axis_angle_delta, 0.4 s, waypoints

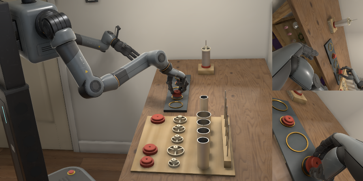R 581 -373 55, -1 -1 -100, 97 -26 0, 29, tips 16 22 123, 25 66 124, 6 70 125, -13 42 56. L 632 95 137, -33 -94 3, -68 26 68, 96, tips 17 13 122, 29 -106 123, 6 -107 125, -18 -107 121. Base. Camera -513 -1656 821, 50 76 -41, 81 -58 -8

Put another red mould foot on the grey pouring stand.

right position: 0.2 0.0 -0.6; rotation: -0.95 -0.31 0.00 2.5; gripper: 1.5; thumb: 0.1 1.0 -0.2; index: 0.0 -0.5 -0.1; middle: 0.0 -0.6 -0.2; ring: 0.0 0.0 0.0
left position: 0.0 0.0 0.0; rotation: 0.92 -0.39 0.09 0.3
